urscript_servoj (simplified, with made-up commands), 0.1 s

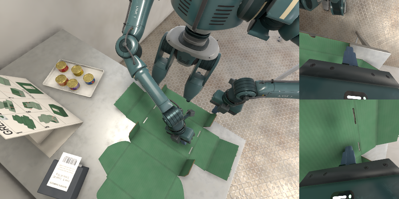R joints 60 -5 -90 58 -105 48 -113, 460 180 16, 6 51 -86, 9 86 51, 0. L joints 65 70 -98 136 60 -75 66, 272 247 72, 0 0 -100, 9 100 0, 0. Torso joints 449. Base. Camera 646 51 670, -41 -15 -90, -47 88 6
right: servoj([1.0500, -0.0827, -1.5718, 1.0196, -1.8380, 0.8392, -1.9750])
right: rq_move(255)
left: servoj([1.1286, 1.2152, -1.7145, 2.3717, 1.0494, -1.3130, 1.1451])
left: rq_move(255)
set_torso([0.449])
set_base([0.000, 0.000, 0.0000])

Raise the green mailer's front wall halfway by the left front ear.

right: servoj([1.0387, -0.0914, -1.5759, 0.9958, -1.8338, 0.8357, -1.9896])
left: servoj([1.1707, 1.2010, -1.6761, 2.3464, 1.1180, -1.3410, 1.1130])
set_base([0.000, 0.000, -0.0001])
